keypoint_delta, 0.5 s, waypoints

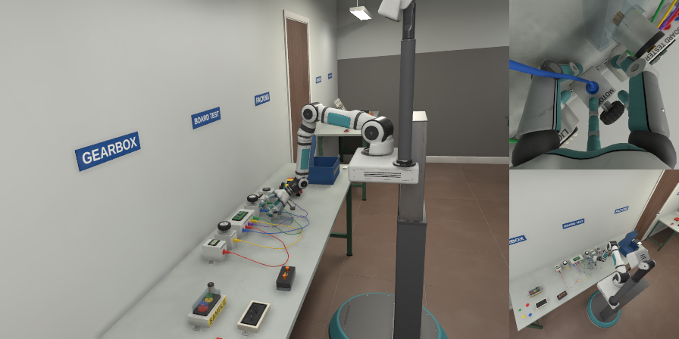R 4 797 1929, -83 53 -18, -55 -82 14, 66, tips 0 -41 149, 51 -16 151, 31 43 151, -18 23 148, -51 -16 151. Base. Camera 843, -2 28 96, 100 8 0

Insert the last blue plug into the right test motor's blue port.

R506484501552576488450425514t500437488i524492495m514520495r451570481l477492495 B499500500
